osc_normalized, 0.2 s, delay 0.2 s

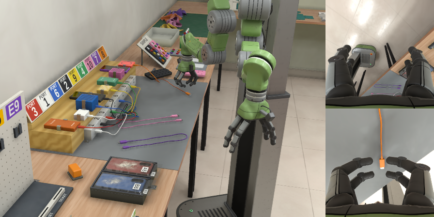R 93 -446 46, 0 0 -100, -97 -24 0, 26, tips 18 -21 130, 18 21 131, -18 21 131, -18 -21 131. L 249 578 255, 0 0 -100, 100 10 0, 126, tips 18 74 147, 18 -74 147, -18 -74 147, -18 74 147. Base. Camera 865 1637 893, -27 -87 -41, -96 28 3

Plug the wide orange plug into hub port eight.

[0.002, 0.002, -0.002, 0.000, 0.000, 0.000, 0.59, 0.000, 0.000, 0.000, 0.000, 0.000, 0.000, 0.000, 0.000, 0.000, 0.000, 0.000, 0.000, 0.001, -0.002, 0.001, 0.000, 0.000, 0.000, -1.00, 0.000, 0.000, 0.000, 0.000, 0.000, 0.000, 0.000, 0.000, 0.000, 0.000, 0.000, 0.000, 0.000, 0.000, 0.000]
